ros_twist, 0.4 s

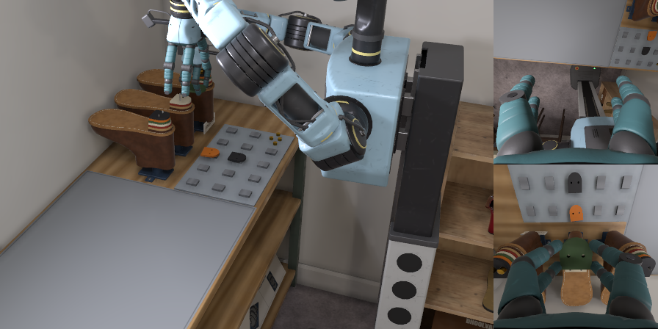R 547 -325 225, 1 0 -100, 7 100 0, 36, tips 19 -26 131, 19 26 131, -19 30 131, -19 -30 131. L 403 138 485, 0 0 -100, 0 -100 0, 112, tips 19 66 131, 19 -66 131, -19 -66 131, -19 66 131. Base. Camera -43 1357 1088, 21 -82 -54, -97 -26 2

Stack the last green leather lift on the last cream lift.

right_twist: {linear: {x: 0.093, y: -0.008, z: -0.022}, angular: {x: 0.00, y: 0.01, z: -0.02}}
right_gripper: {position: 0.021}
right_thumb: {thumb_x: 0.000, thumb_y: 0.000, thumb_z: 0.000}
right_index: {index_x: 0.000, index_y: 0.000, index_z: 0.000}
right_middle: {middle_x: 0.000, middle_y: 0.000, middle_z: 0.000}
right_ring: {ring_x: 0.000, ring_y: 0.000, ring_z: 0.000}
left_twist: {linear: {x: 0.000, y: 0.000, z: 0.000}, angular: {x: 0.00, y: 0.00, z: 0.00}}
left_gripper: {position: 0.112}
left_thumb: {thumb_x: 0.000, thumb_y: 0.000, thumb_z: 0.000}
left_index: {index_x: 0.000, index_y: 0.000, index_z: 0.000}
left_middle: {middle_x: 0.000, middle_y: 0.000, middle_z: 0.000}
left_ring: {ring_x: 0.000, ring_y: 0.000, ring_z: 0.000}
cmd_vel: {linear: {x: 0.000, y: 0.000}, angular: {z: 0.000}}
